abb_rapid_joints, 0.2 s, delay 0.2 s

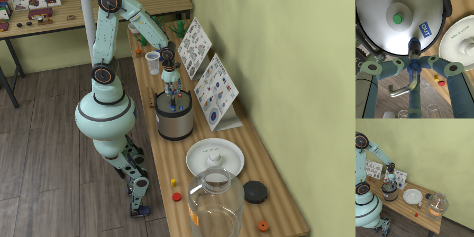R joints 15 5 136 2 34 51, 307 -85 333, 0 0 -100, 38 -93 0, 16, tips 0 -16 146, 13 7 146, -15 8 146. Torso joints 318. Base. Camera 110 -1510 1460, 11 73 -67, 98 -20 -6
MoveAbsJ [15.5,5.3,136.3,2.2,34.1,50.7], vmax, fine, tool0;
g_MoveTo 16.3;
Set_thumb [0.0,-16.3,145.6];
Set_index [13.3,7.5,146.3];
Set_middle [-14.6,8.5,146.0];
Set_torso [317.6];
Set_base [0.0,0.0,0.0];

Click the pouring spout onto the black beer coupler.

MoveAbsJ [15.4,6.8,136.9,2.4,31.9,50.6], vmax, fine, tool0;
g_MoveTo 1.4;
Set_thumb [0.0,-4.5,139.8];
Set_index [-1.8,-1.5,137.3];
Set_middle [1.1,0.6,137.5];
